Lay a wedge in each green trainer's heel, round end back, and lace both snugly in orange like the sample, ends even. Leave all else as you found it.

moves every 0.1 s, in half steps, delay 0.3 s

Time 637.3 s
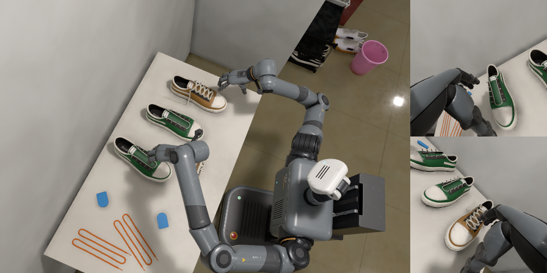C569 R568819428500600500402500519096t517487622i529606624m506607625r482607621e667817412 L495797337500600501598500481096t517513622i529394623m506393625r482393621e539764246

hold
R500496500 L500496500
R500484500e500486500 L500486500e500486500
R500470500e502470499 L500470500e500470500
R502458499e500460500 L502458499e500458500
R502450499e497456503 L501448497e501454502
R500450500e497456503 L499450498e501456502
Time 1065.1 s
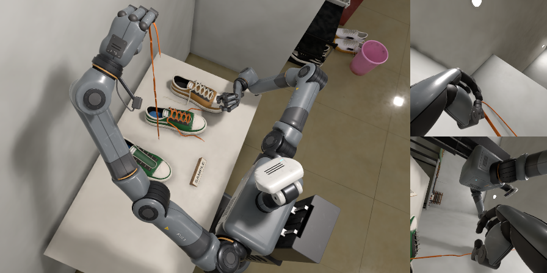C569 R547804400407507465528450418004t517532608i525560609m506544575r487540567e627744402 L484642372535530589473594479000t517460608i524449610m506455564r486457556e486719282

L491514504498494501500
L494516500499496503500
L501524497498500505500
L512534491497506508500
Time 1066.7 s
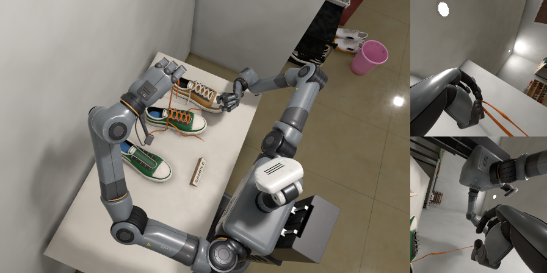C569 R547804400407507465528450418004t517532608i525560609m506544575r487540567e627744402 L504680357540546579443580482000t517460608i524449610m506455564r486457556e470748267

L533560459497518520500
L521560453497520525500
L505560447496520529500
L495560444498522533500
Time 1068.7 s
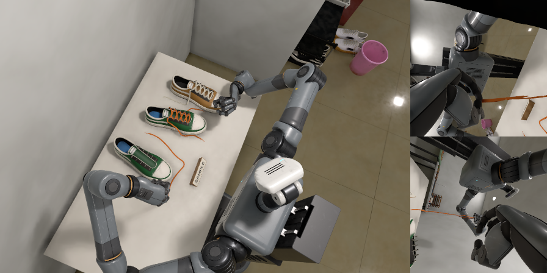C569 R539805388410507457535450421004t517532608i525560609m506544575r487540567e625747404 L490761294531580551425488565000t517460608i524449610m506455564r486457556e471762218

R446506422500484500500 L508552538535556523500e501474502
R446508420500482500500e455532515 L509552546536558520500e496478506
R445506418502482499500 L509548546536556520500e494492517
R445506418502482499500 L509548546536556520500
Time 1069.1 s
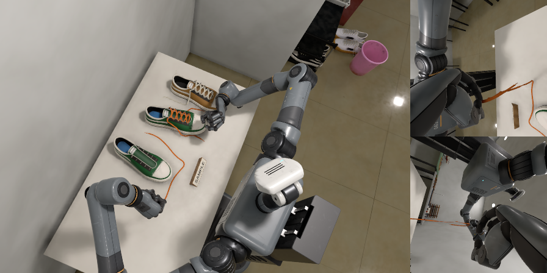C569 R527807370416506445545450426004t517532608i525560609m506544575r487540567e618754407 L489774296537575554460460583000t517460608i524449610m506455564r486457556e473754212

R446508420499484498500 L512550547538556520500
R444508421500484500500 L512548549538556520500
R445508418500482500500 L512548549536556520500
R445508418502482499500e419538497 L511546545532552517500
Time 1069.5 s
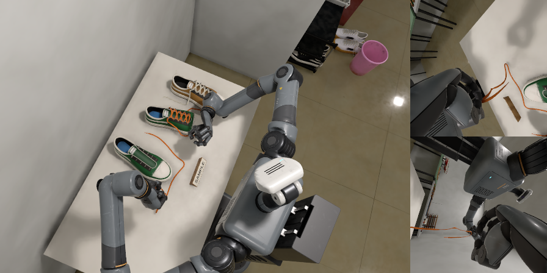C569 R515808352425507435554450432004t517532608i525560609m506544575r487540567e606762410 L492785306550567554503436576000t517460608i524449610m506455564r486457556e471756216

R445506418502484499500e417534491 L505528528521532511500
R450506425500486500500e424532487 L501508508
R469504454500492500500
R490500485
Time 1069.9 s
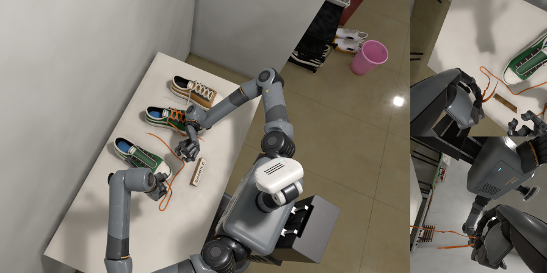C569 R503810334434507425563450440004t517532608i525560609m506544575r487540567e588772410 L494794315561562549536423553000t517460608i524449610m506455564r486457556e470762219

hold
R503498503500500500500
hold
hold
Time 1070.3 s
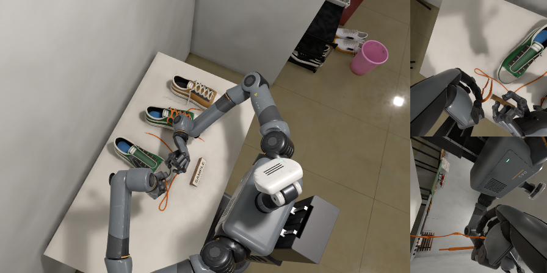C569 R498811327437507423565450443004t517532608i525560609m506544575r487540567e582774408 L494794315561562549536423553000t517460608i524449610m506455564r486457556e470762219

hold
hold
R502500499
hold
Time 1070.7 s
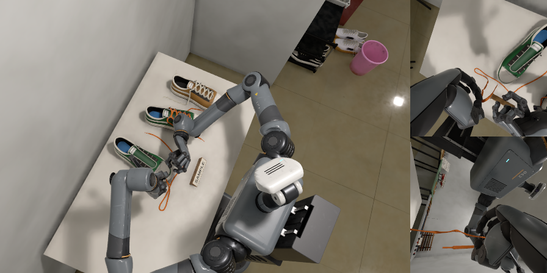C569 R499810328437507423565450443004t517532608i525560609m506544575r487540567e582774408 L494794315561562549536423553000t517460608i524449610m506455564r486457556e470762219

L500500500
hold
R500500500
hold
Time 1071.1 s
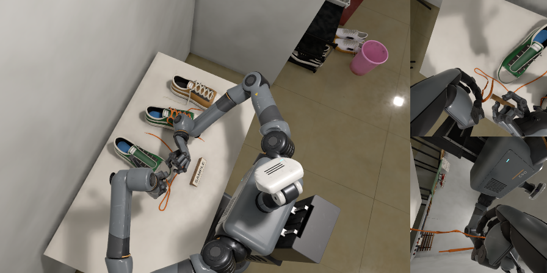C569 R499810328437507423565450443004t517532608i525560609m506544575r487540567e582774408 L494794315561562549536423553000t517460608i524449610m506455564r486457556e470762219

hold
hold
hold
hold
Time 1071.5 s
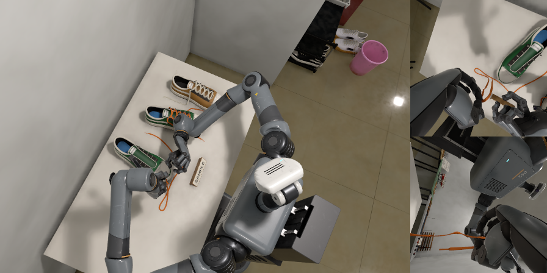C569 R499811328437507423565450443004t517532608i525560609m506544575r487540567e582774408 L494794315561562549536423553000t517460608i524449610m506455564r486457556e470762219

R500500500
hold
hold
hold
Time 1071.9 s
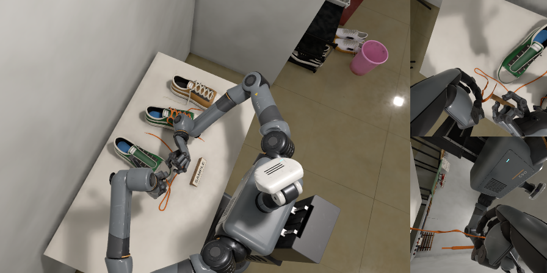C569 R499811328437507423565450443004t517532608i525560609m506544575r487540567e582774408 L494794315561562549536423553000t517460608i524449610m506455564r486457556e470762219

hold
hold
hold
hold
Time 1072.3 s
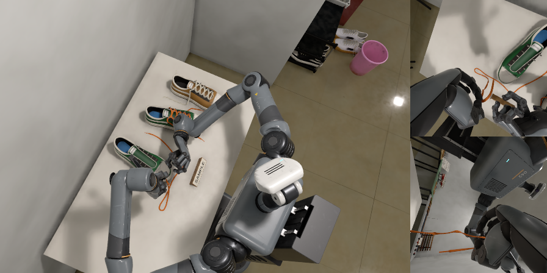C569 R499811328437507423565450443004t517532608i525560609m506544575r487540567e582774408 L494794315561562549536423553000t517460608i524449610m506455564r486457556e470762219

hold
hold
hold
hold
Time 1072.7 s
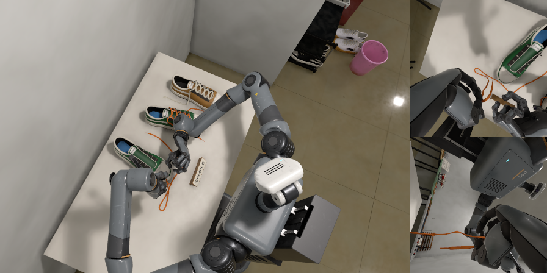C569 R499811328437507423565450443004t517532608i525560609m506544575r487540567e582774408 L494794315561562549536423553000t517460608i524449610m506455564r486457556e470762219

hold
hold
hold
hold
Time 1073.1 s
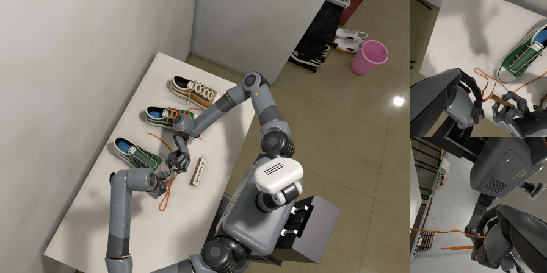C569 R499811328437507423565450443004t517532608i525560609m506544575r487540567e582774408 L494794315561562549536423553000t517460608i524449610m506455564r486457556e470762219

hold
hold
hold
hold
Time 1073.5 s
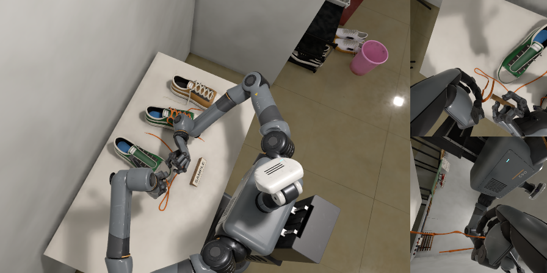C569 R499811328437507423565450443004t517532608i525560609m506544575r487540567e582774408 L494794315561562549536423553000t517460608i524449610m506455564r486457556e470762219

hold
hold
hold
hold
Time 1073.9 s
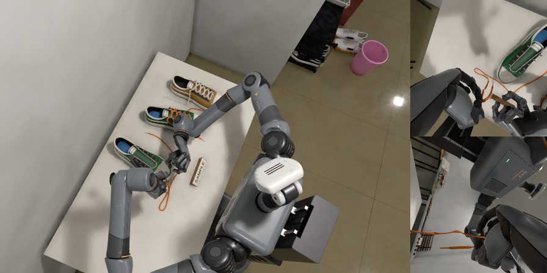C569 R499811328437507423565450443004t517532608i525560609m506544575r487540567e582774408 L494794315561562549536423553000t517460608i524449610m506455564r486457556e470762219

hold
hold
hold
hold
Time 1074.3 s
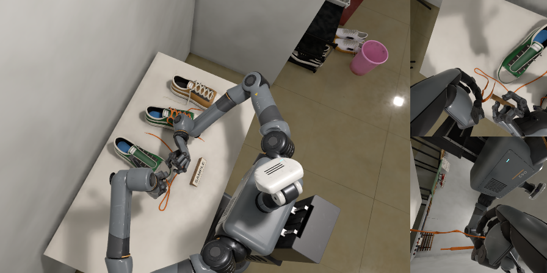C569 R499811328437507423565450443004t517532608i525560609m506544575r487540567e582774408 L494794315561562549536423553000t517460608i524449610m506455564r486457556e470762219

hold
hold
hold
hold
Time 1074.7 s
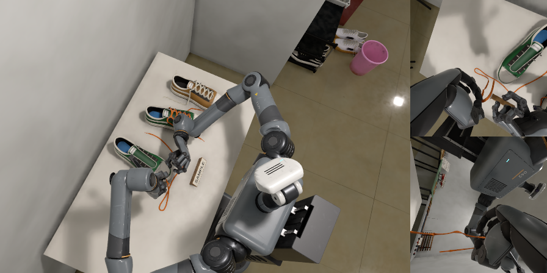C569 R499811328437507423565450443004t517532608i525560609m506544575r487540567e582774408 L494794315561562549536423553000t517460608i524449610m506455564r486457556e470762219

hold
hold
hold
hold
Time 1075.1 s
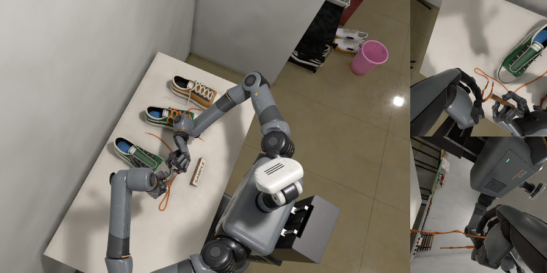C569 R499811328437507423565450443004t517532608i525560609m506544575r487540567e582774408 L494794315561562549536423553000t517460608i524449610m506455564r486457556e470762219

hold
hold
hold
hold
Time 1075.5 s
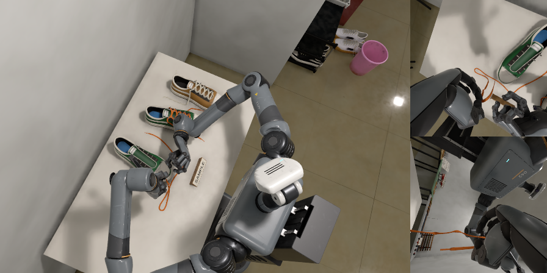C569 R499811328437507423565450443004t517532608i525560609m506544575r487540567e582774408 L494794315561562549536423553000t517460608i524449610m506455564r486457556e470762219

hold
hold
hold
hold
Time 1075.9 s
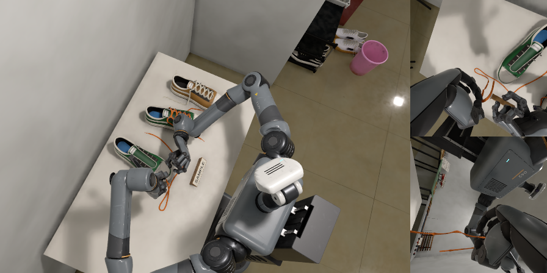C569 R499811328437507423565450443004t517532608i525560609m506544575r487540567e582774408 L494794315561562549536423553000t517460608i524449610m506455564r486457556e470762219

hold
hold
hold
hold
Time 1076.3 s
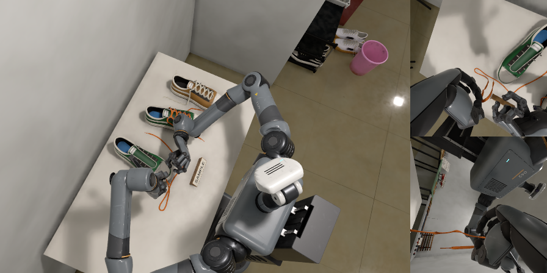C569 R499811328437507423565450443004t517532608i525560609m506544575r487540567e582774408 L494794315561562549536423553000t517460608i524449610m506455564r486457556e470762219

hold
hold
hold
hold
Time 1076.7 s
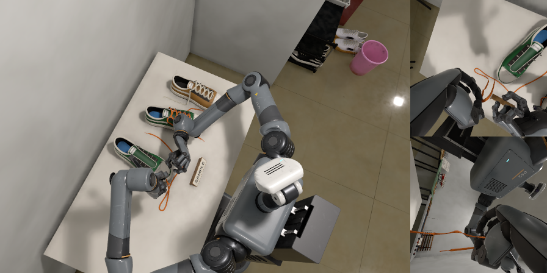C569 R499811328437507423565450443004t517532608i525560609m506544575r487540567e582774408 L494794315561562549536423553000t517460608i524449610m506455564r486457556e470762219

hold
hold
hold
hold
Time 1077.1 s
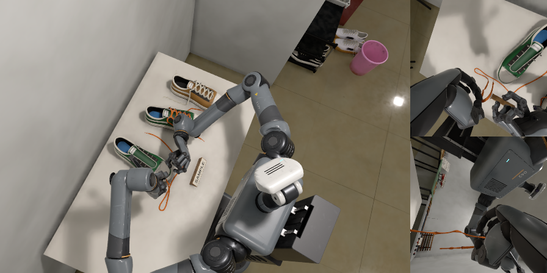C569 R499811328437507423565450443004t517532608i525560609m506544575r487540567e582774408 L494794315561562549536423553000t517460608i524449610m506455564r486457556e470762219

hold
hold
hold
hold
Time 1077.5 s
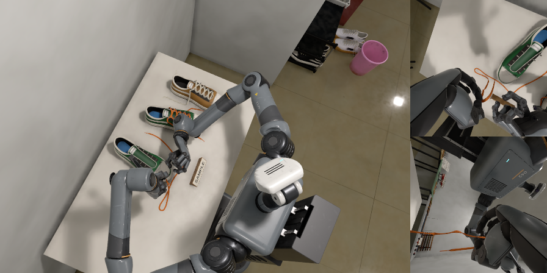C569 R499811328437507423565450443004t517532608i525560609m506544575r487540567e582774408 L494794315561562549536423553000t517460608i524449610m506455564r486457556e470762219

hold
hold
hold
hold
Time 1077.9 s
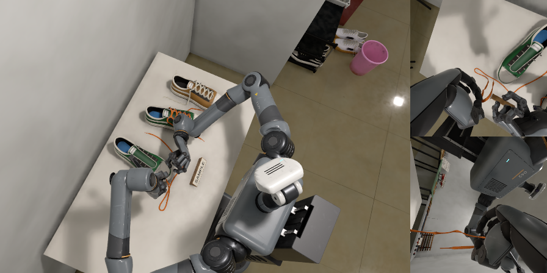C569 R499811328437507423565450443004t517532608i525560609m506544575r487540567e582774408 L494794315561562549536423553000t517460608i524449610m506455564r486457556e470762219

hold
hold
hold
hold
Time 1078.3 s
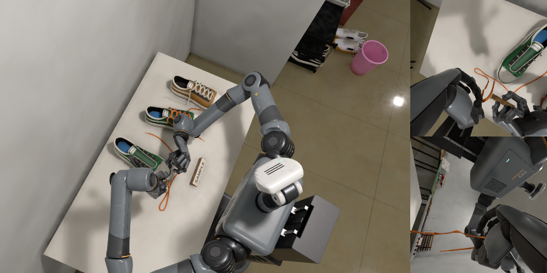C569 R499811328437507423565450443004t517532608i525560609m506544575r487540567e582774408 L494794315561562549536423553000t517460608i524449610m506455564r486457556e470762219

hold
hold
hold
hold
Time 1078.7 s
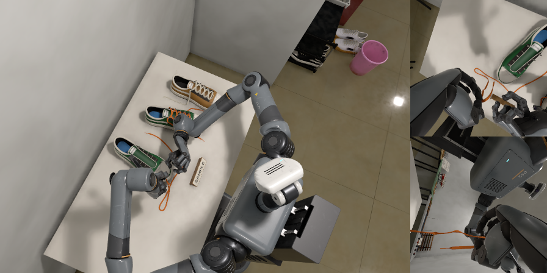C569 R499811328437507423565450443004t517532608i525560609m506544575r487540567e582774408 L494794315561562549536423553000t517460608i524449610m506455564r486457556e470762219

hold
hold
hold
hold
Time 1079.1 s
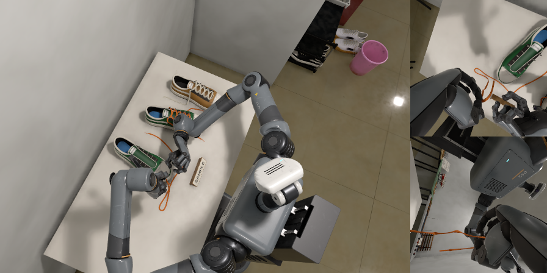C569 R499811328437507423565450443004t517532608i525560609m506544575r487540567e582774408 L494794315561562549536423553000t517460608i524449610m506455564r486457556e470762219

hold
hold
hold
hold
